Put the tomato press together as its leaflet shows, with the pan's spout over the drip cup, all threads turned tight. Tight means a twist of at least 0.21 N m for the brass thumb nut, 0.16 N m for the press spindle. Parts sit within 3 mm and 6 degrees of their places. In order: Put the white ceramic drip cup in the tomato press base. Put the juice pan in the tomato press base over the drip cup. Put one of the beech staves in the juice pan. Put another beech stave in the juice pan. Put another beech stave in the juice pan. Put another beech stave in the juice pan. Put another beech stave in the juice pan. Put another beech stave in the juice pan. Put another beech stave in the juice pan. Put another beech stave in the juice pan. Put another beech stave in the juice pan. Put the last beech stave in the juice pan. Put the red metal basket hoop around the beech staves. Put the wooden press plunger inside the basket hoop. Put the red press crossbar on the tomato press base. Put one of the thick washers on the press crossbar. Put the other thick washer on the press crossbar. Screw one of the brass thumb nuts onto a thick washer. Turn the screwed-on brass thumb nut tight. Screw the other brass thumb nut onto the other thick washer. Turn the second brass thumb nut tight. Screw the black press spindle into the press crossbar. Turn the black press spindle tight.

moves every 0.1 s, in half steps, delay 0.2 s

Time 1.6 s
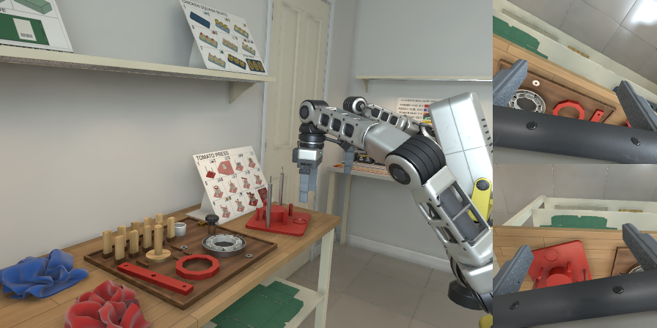C511 R587565546500600500466500406110e653536562 L541569475500600500466500406110e580533418

hold
R500498500 L500498500
R500490500e500490500 L500490500e500490500
R500480500e500478500 L500480500e500478500
R500470500e500468500 L500470500e500468500
R500462500e500462500 L500462500e500462500
R500454500e499458498 L500454500e500458500
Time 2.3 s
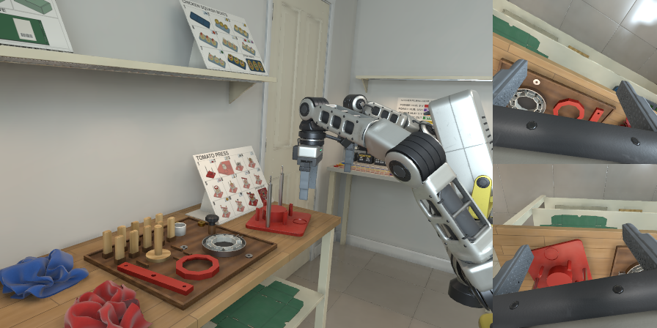C511 R587562546500600500466500406110e653532561 L541566475500600500466500406110e580529418

R500448500e498456497 L500448500e500458504
R500452500e499458498 L500452500e499460503
R500460500e500460500 L500460500e500460500
R500462500e500460500 L500462500e500460500
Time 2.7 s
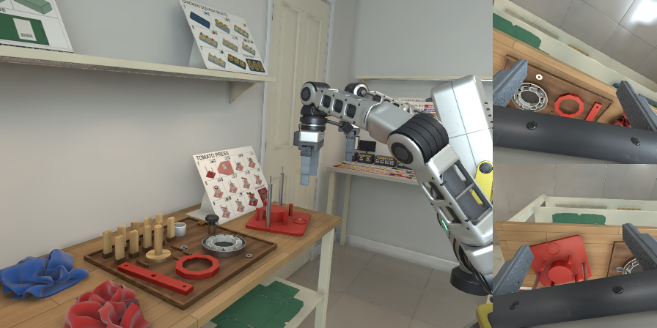C511 R587551546500600500466500406110e653522561 L541555475500600500466500406110e580520418

R500460500e500460500 L500460500e500460500
R500460500e500460500 L500460500e500460500
R500460500e500460500 L500460500e500460500
R500462500e500460500 L500462500e500460500
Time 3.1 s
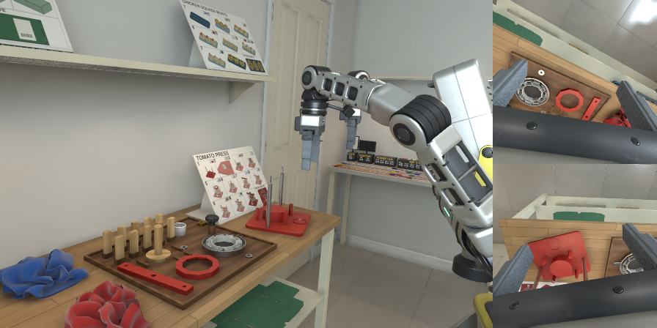C511 R587541546500600500466500406110e653513561 L541545475500600500466500406110e581511418

R500460500e500460500 L500460500e500460500
R500460500e500460500 L500460500e500460500
R500460500e500460500 L500460500e500460500
R500460500e500460500 L500460500e500460500
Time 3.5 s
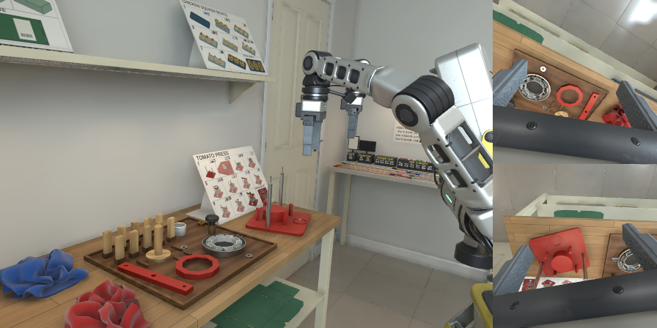C511 R587532546500600500466500406110e653504561 L541536475500600500466500406110e581502418

R500462500e500460500 L500462500e500460500
R500462500e500460500 L500462500e500460500
R500460500e500460500 L500460500e500460500
R500460500e500460500 L500460500e500460500
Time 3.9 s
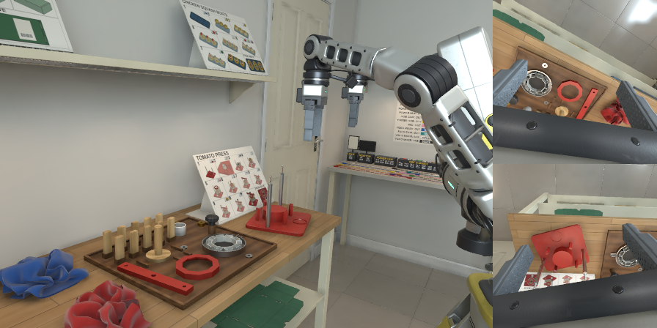C511 R587525546500600500466500406110e653495561 L541528475500600500466500406110e581493418

R500462500e500460500 L500462500e500460500
R500462500e500460500 L500462500e500460500
R500460500e500460500 L500460500e500460500
R500462500e499462503 L500462500e499460498
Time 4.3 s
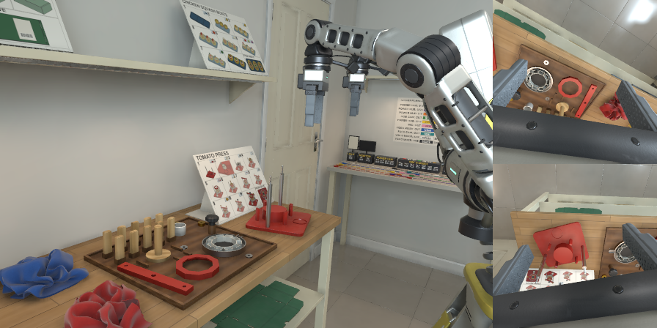C511 R587515546500600500466500406110e653486561 L541519475500600500466500406110e581484418

R500468500e500462504 L500468500e498460497
R500480500e502470503 L498480501e498468497
R500490500e501486502 L499490498e499484498
L500498500
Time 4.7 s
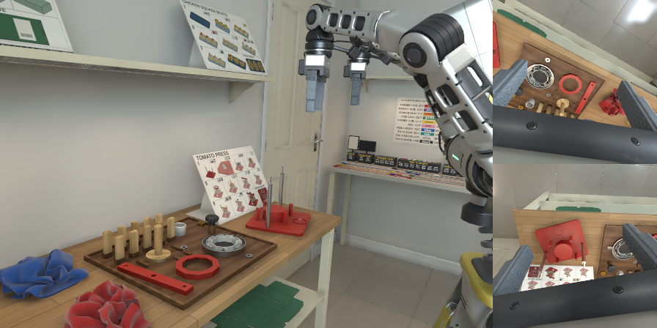C511 R587508546500600500466500406110e653479562 L541512475500600500466500406110e580476418

L500498500
hold
hold
hold
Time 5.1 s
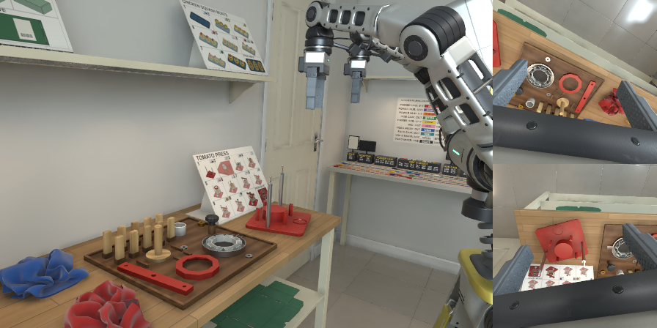C511 R587508546500600500466500406110e653478562 L541511475500600500466500406110e580476418

B504500504
B515500514
B529501527
R490504499 B541502540
L492504498 B551502549
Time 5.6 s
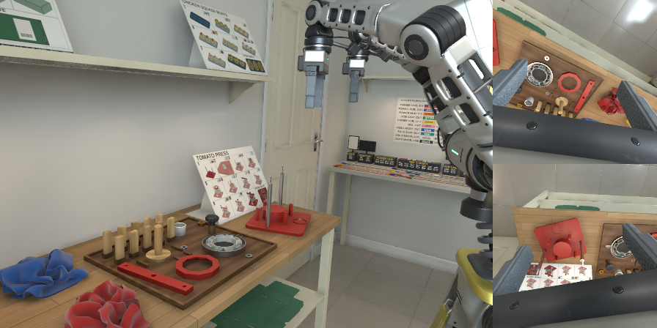C511 R582507545499600500469500405110e643478563 L537511473499600500469500405110e576476416

R496500498 B558502555
B560503557
B558503556
B553503551
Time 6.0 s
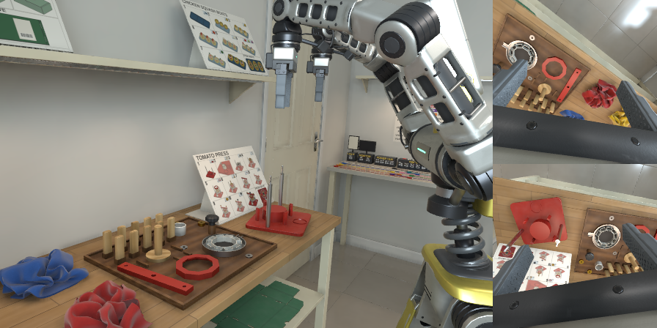C511 R540508538500600500486500401110e602478566 L510511458500600500486500401110e560476410

B544502543
B533501533
B520501520
hold
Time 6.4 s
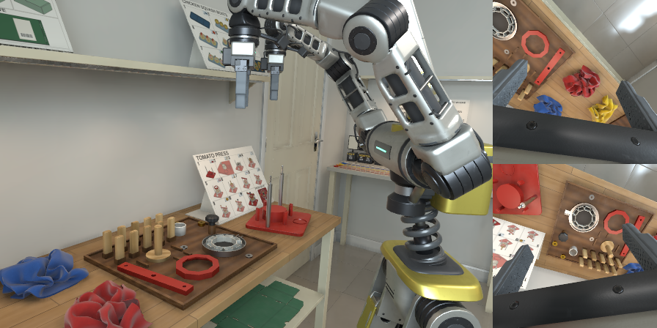C511 R513508527500600500499500400110e568478563 L492512445500600500499500400110e548476403

R507498503 L504498502
hold
L501500502
hold
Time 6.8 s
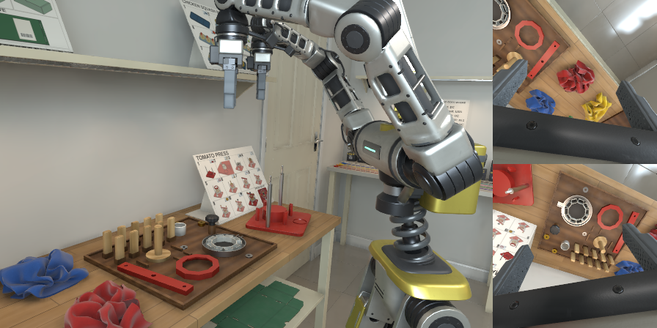C511 R510508526500600500501500400110e565478563 L491511443500600500501500400110e547476403

hold
hold
hold
hold
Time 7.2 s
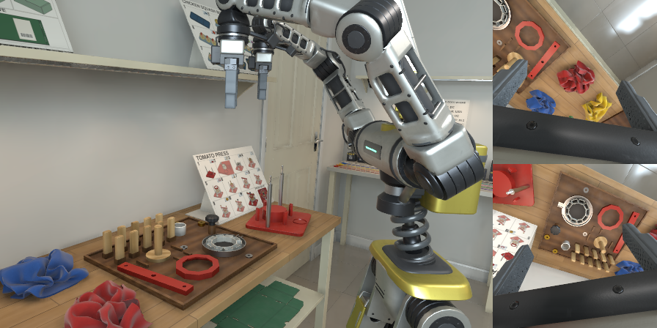C511 R509508525500600500501500400110e565478563 L490512442500600500501500400110e547476402

hold
B500500499
B500500495
B501500488
B503500480
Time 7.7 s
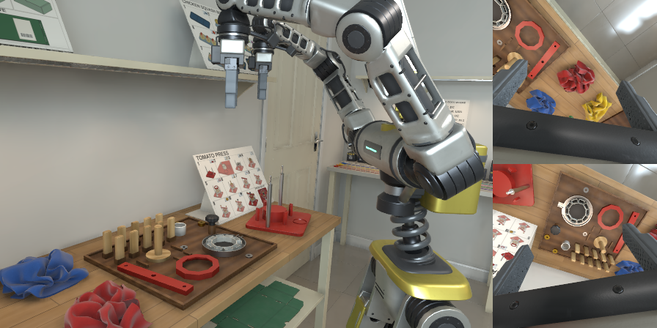C511 R509508526500600500501500400110e566478563 L490511443500600500501500400110e547476403

B504500472
L499500503 B504500464
R501500502 B504500457
B505500451
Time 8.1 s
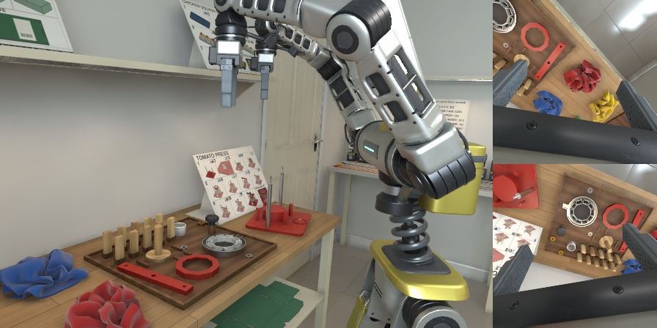C511 R512508532500600500494500400110e573478566 L487512451500600500494500400110e540476408

R501500502 B506499445
B507499439
L499500503 B508500434
R501500502 B508500430
